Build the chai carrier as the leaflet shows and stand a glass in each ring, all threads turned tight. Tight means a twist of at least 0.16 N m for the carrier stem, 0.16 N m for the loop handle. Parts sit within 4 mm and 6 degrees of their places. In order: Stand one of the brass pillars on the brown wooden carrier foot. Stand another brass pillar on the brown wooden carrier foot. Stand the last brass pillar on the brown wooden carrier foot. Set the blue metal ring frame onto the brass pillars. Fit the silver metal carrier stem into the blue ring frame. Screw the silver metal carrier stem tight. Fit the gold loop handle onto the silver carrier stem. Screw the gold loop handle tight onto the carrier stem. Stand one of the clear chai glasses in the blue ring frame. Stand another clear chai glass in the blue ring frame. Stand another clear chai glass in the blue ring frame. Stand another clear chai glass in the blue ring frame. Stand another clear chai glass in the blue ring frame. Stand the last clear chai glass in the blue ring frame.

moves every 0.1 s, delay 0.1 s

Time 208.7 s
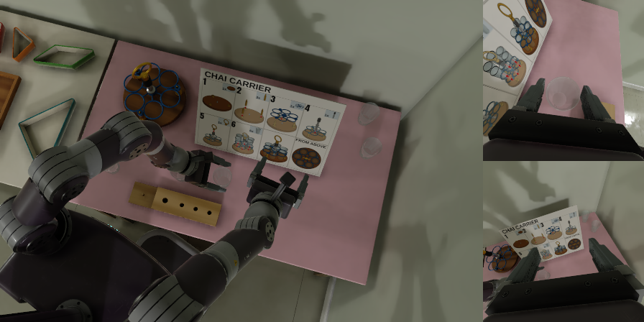C576 R528772314533564570590500457094e474687239 L489860329571570487482500402070e438751328

L500499499500500500484
hold
hold
hold
L499499500500500500495
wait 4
L498500500
hold
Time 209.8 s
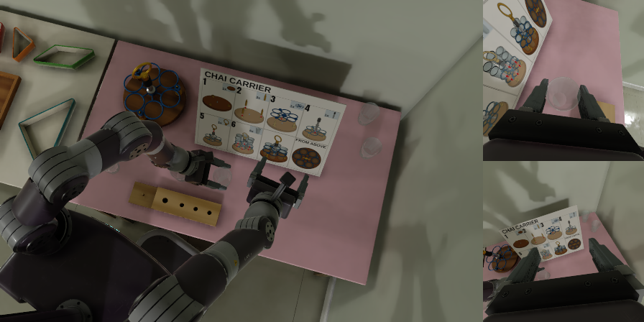C576 R528772314533564570590500457094e474687239 L489860329571570487482500402058e438751328

hold
hold
L498492501
L496484504500499500500
L491479512500498500500
L485477520500497499500
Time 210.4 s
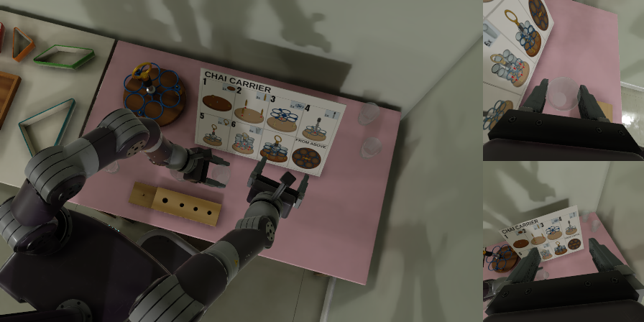C576 R528772314533564569590500457094e474687239 L487855330571570488483500401058e437748328

L481474526500497499500
L478472530500496500500
L477470533500496500500
L477470534500496499500
L477470534500495499500
